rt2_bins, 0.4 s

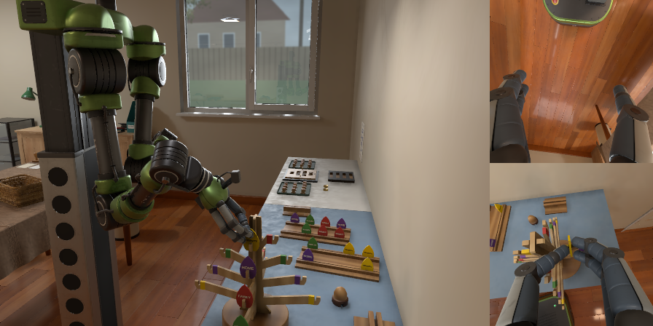R 482 -434 1049, 63 -17 -75, -23 -97 2, 4, tips 0 -12 144, 12 9 147, -12 10 146. L 17 422 887, 0 0 -100, -100 0 0, 126, tips 0 75 145, 12 -74 147, -12 -74 147. Base. Camera 516 -1208 1404, -4 97 -24, 100 4 0

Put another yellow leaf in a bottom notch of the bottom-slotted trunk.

0 120 136 157 128 127 124 230 128 125 129 128 132 128 128 131 128 128 128 128 128 128 128 0 128 128 128 128 128 128 128 128 128 128 128 128
